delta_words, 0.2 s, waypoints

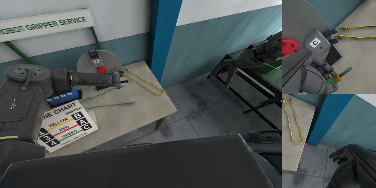R 350 321 280, -11 95 -30, 4 30 95, 81, tips 13 -10 103, 18 89 104, 3 90 105, -11 90 102, -24 88 86. L -169 571 424, 2 100 -3, 39 -3 -92, 9, tips 13 -28 105, 21 -49 106, 5 -51 105, -9 -35 47, -18 -35 43. Base. Camera 702, 0 85 53, 100 0 0

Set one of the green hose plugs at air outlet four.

R right 0 tipaway 0t500500500i500500500m500500500r500500500l500500500 L left 110 up 20 tipnear 2 ccw 28 tipright 2 close 9t503478491i497513495m499509496r500500500l500500500 B500499500
